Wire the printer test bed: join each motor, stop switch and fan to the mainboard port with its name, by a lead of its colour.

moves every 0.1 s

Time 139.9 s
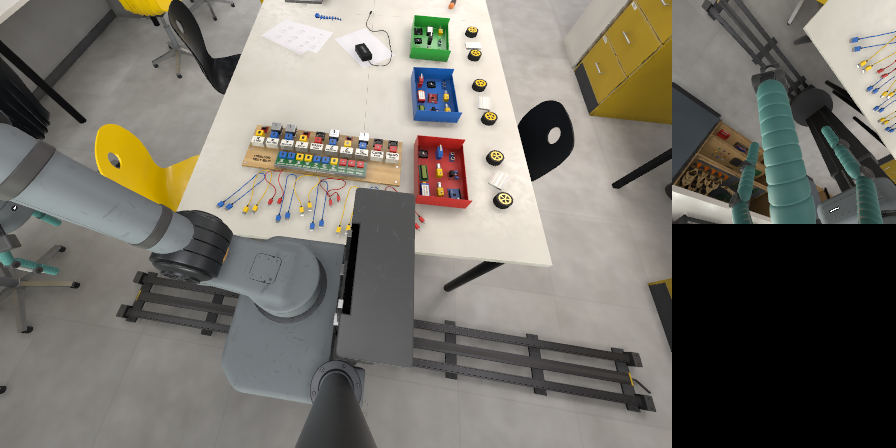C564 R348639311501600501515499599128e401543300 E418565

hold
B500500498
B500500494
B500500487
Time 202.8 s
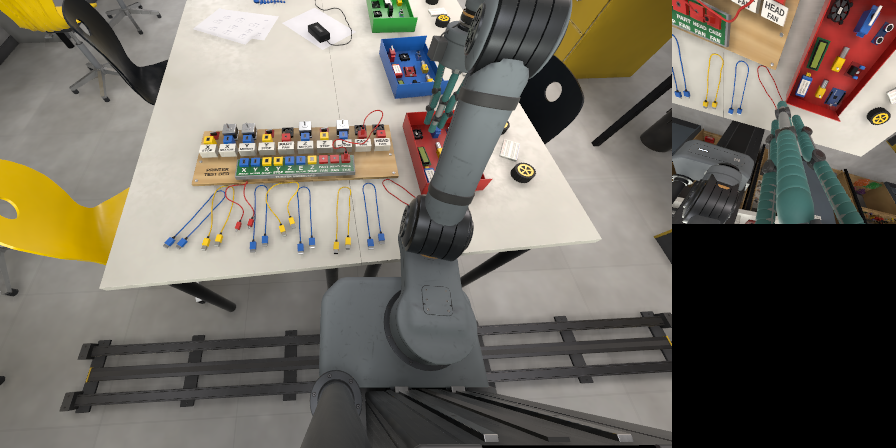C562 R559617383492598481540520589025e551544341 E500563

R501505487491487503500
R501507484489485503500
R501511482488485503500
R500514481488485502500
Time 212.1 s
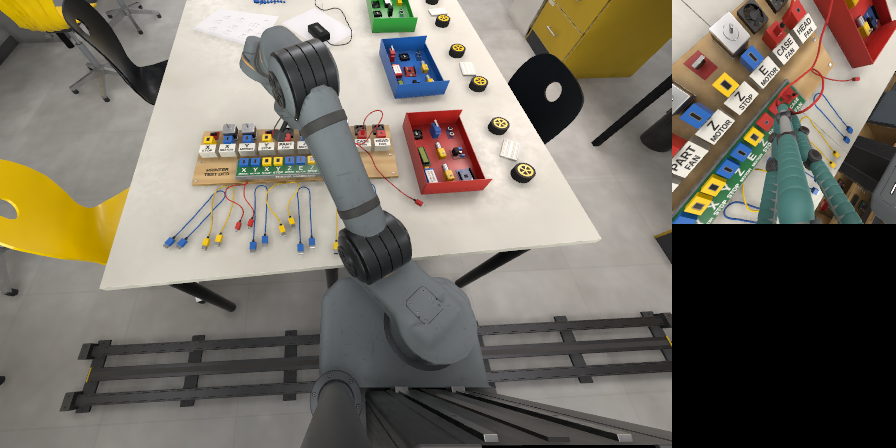C562 R493649395548588502588452503015e485563346 E500563

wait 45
R500501500
R500507500500501497500
R500512500499502494500
R500514500499501494500
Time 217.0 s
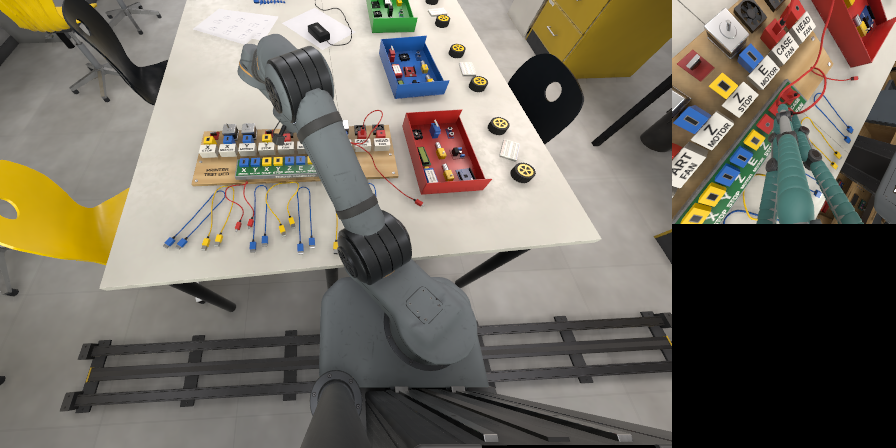C562 R493651395551586500586449502015e483566348 E500563

R500513500
R501509500
R501506500500500500500
R500504500
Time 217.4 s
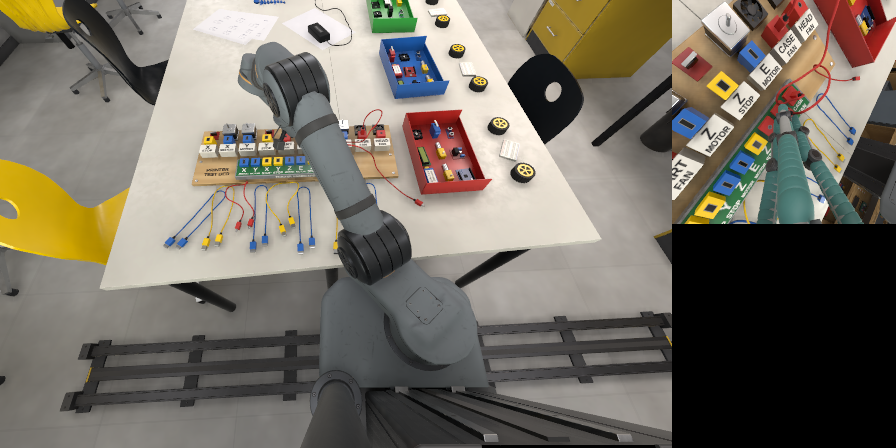C562 R493655395554584500584446502015e481569349 E500563

hold
R500504500
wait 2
R501505500
R501506500
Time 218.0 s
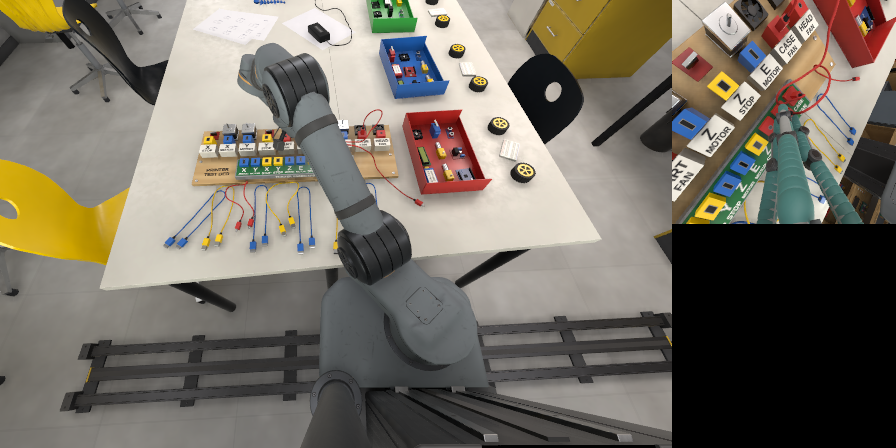C562 R493655396554584501584446502015e481569350 E500563

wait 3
R501505499
R500506499
hold
hold
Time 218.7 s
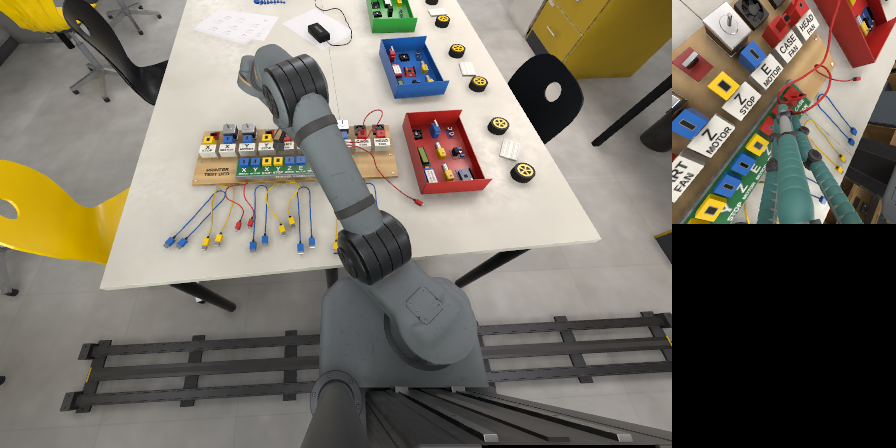C562 R493656396555584501584445502015e480570350 E500563

R501508499
R501509499
R500509499
hold
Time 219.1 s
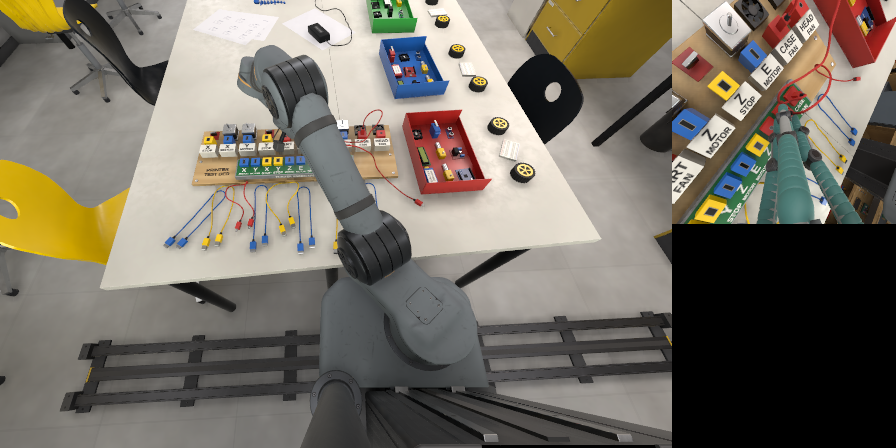C562 R493656396555584501584445502015e480570350 E500563

hold
R500510499
R500511499
R501511499
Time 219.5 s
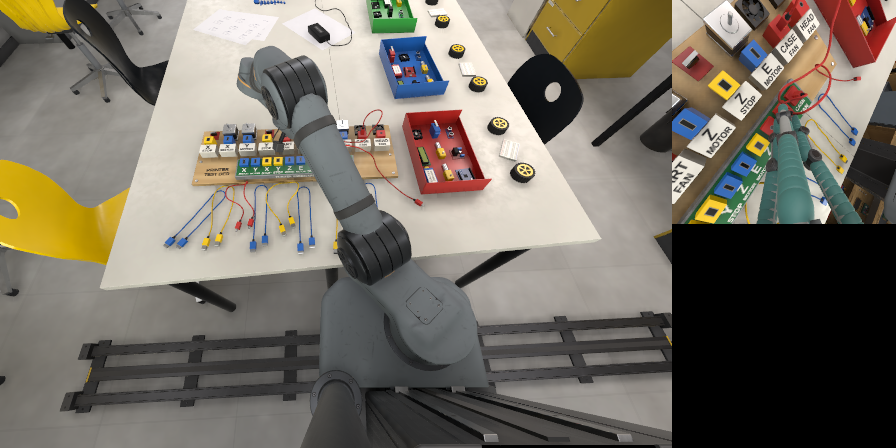C562 R493656396555583501583445502015e480571350 E500563

R501511499
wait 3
R501512499
R502513498
R502513498
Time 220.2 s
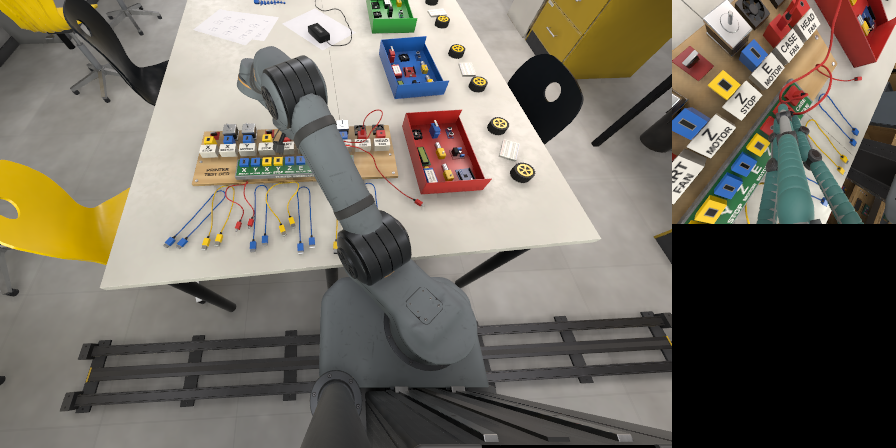C562 R493656396555584502584445502015e480570350 E500563

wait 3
R502513498
hold
hold
R502510498
R502507499
R502503499
R502501499
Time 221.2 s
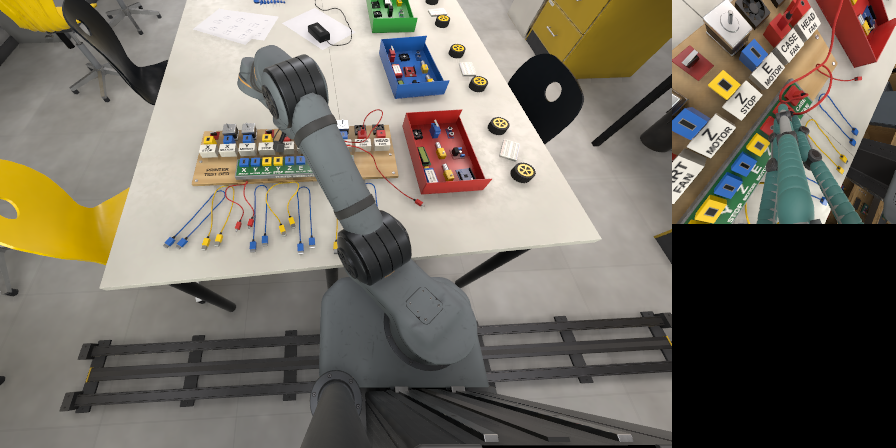C562 R493656396554584501584446502015e481570350 E500563

R501500499
hold
hold
R501500499
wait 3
